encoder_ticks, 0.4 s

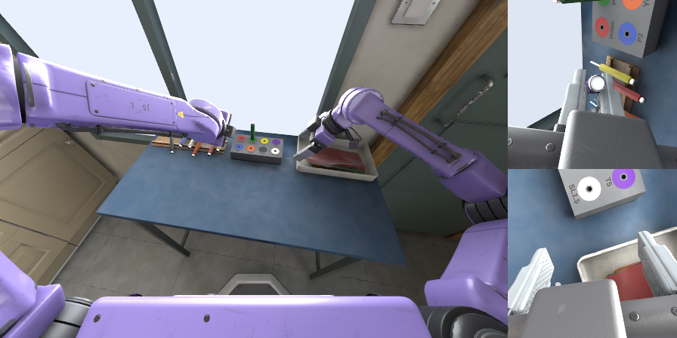R joints 89 57 102 104 -55 -86 -1, 545 -163 109, 23 44 -87, 94 -32 9, 93. L joints 155 14 32 115 -84 -34 -6, 572 90 151, 71 -10 -70, -65 28 -70, 15. Torso joints 609. Base. Head 0 52. Camera 125 0 517, 62 0 -79, 0 -100 0
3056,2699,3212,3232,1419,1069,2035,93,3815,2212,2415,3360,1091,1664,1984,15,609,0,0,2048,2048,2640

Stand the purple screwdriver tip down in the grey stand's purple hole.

3056,2699,3212,3232,1419,1069,2035,93,3800,2150,2456,3310,1187,1650,2129,0,608,0,0,2048,2046,2641
